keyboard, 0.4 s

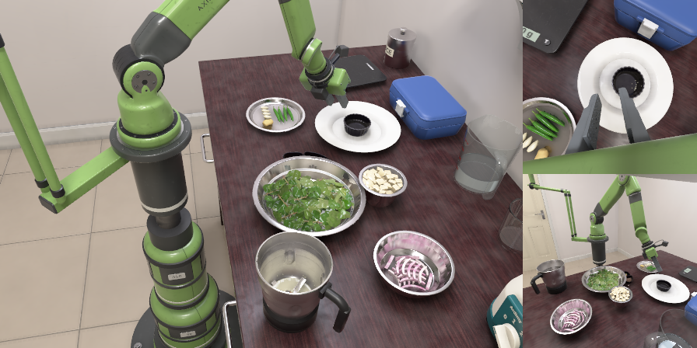R 203 686 1009, 43 84 33, 80 -20 -56, 30. Camera 771, 0 68 73, 100 0 0

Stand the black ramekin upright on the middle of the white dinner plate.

> a38 r37 s18
